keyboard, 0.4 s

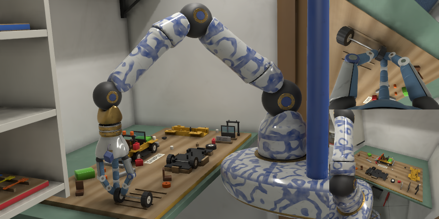R -156 417 1057, 0 100 -1, -88 1 47, 10, tips 0 -25 147, 6 3 148, -7 3 148. Base. Camera 471, -1 20 98, 100 6 0

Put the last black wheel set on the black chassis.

> r6 z9 thumb 0 18 -9 index -20 -12 -19 middle 21 -12 -19
